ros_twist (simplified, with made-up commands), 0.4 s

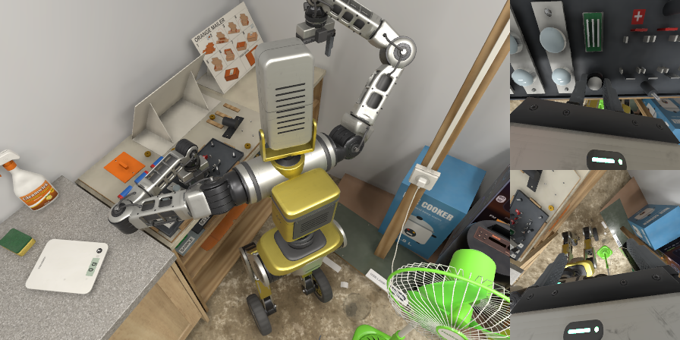R 316 -250 438, 0 0 -100, 0 -100 0, 110. L 299 241 48, 0 0 -100, 27 -96 0, 28. Base. Camera -504 320 1088, 58 -23 -78, -43 -90 -6

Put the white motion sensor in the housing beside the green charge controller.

right_twist: {linear: {x: 0.000, y: 0.000, z: 0.000}, angular: {x: 0.00, y: 0.00, z: 0.00}}
right_gripper: {position: 0.110}
left_twist: {linear: {x: 0.000, y: 0.000, z: 0.010}, angular: {x: 0.00, y: 0.00, z: 0.00}}
left_gripper: {position: 0.043}
cmd_vel: {linear: {x: 0.000, y: 0.000}, angular: {z: 0.000}}
